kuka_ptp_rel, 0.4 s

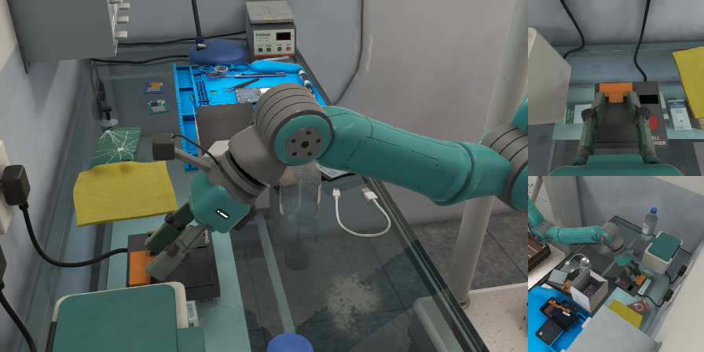R joints -11 17 100 -8 -73 11, 997 110 46, 71 1 -71, 0 -100 -1, 37. Camera 960 638 496, -15 -82 -55, -98 18 0

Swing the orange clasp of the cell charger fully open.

PTP_REL {A1 0.08, A2 0.12, A3 -0.37, A4 0.05, A5 0.19, A6 -0.04}
GRIP(22.8)
